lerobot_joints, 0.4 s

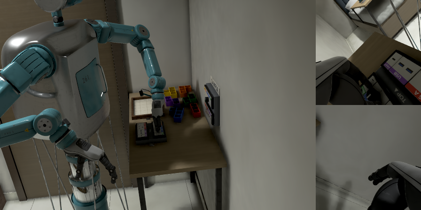R joints -47 46 40 144 47 -66 20, 276 -391 236, 0 0 -100, 100 0 0, 96, tips 15 -12 123, 21 106 124, 4 106 125. L joints 68 59 -118 104 94 -16 -48, 318 229 55, -1 2 -100, -24 97 3, 18, tips 15 -24 124, 15 -71 125, 6 -43 74. Torso joints 418. Base. Camera 683 -1116 841, -23 87 -43, 97 21 -8
{"right_j1.pos": -47.1, "right_j2.pos": 45.6, "right_j3.pos": 40.1, "right_j4.pos": 143.6, "right_j5.pos": 47.3, "right_j6.pos": -65.6, "right_j7.pos": 19.7, "right_grip.pos": 100, "right_thumb_x.pos": 15.0, "right_thumb_y.pos": -12.0, "right_thumb_z.pos": 123.1, "right_index_x.pos": 21.2, "right_index_y.pos": 105.6, "right_index_z.pos": 124.3, "right_middle_x.pos": 4.0, "right_middle_y.pos": 106.3, "right_middle_z.pos": 125.3, "left_j1.pos": 68.3, "left_j2.pos": 59.4, "left_j3.pos": -118.3, "left_j4.pos": 104.0, "left_j5.pos": 94.2, "left_j6.pos": -16.1, "left_j7.pos": -47.6, "left_grip.pos": 19, "left_thumb_x.pos": 15.5, "left_thumb_y.pos": -24.0, "left_thumb_z.pos": 124.0, "left_index_x.pos": 15.3, "left_index_y.pos": -70.6, "left_index_z.pos": 125.4, "left_middle_x.pos": 6.4, "left_middle_y.pos": -43.2, "left_middle_z.pos": 73.9, "t1.pos": 417.6, "forward.pos": 0.0, "left.pos": 0.0, "turn_left.pos": 0.0}

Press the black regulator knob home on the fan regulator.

{"right_j1.pos": -47.1, "right_j2.pos": 45.7, "right_j3.pos": 40.3, "right_j4.pos": 143.7, "right_j5.pos": 47.5, "right_j6.pos": -65.8, "right_j7.pos": 19.8, "right_grip.pos": 100, "right_thumb_x.pos": 15.0, "right_thumb_y.pos": -12.0, "right_thumb_z.pos": 123.1, "right_index_x.pos": 21.2, "right_index_y.pos": 105.6, "right_index_z.pos": 124.3, "right_middle_x.pos": 4.0, "right_middle_y.pos": 106.3, "right_middle_z.pos": 125.3, "left_j1.pos": 73.5, "left_j2.pos": 63.6, "left_j3.pos": -121.0, "left_j4.pos": 108.4, "left_j5.pos": 90.7, "left_j6.pos": -19.2, "left_j7.pos": -43.9, "left_grip.pos": 19, "left_thumb_x.pos": 15.7, "left_thumb_y.pos": -24.2, "left_thumb_z.pos": 124.0, "left_index_x.pos": 15.2, "left_index_y.pos": -69.8, "left_index_z.pos": 125.3, "left_middle_x.pos": 6.4, "left_middle_y.pos": -43.3, "left_middle_z.pos": 74.4, "t1.pos": 416.2, "forward.pos": 0.0, "left.pos": 0.0, "turn_left.pos": 0.0}
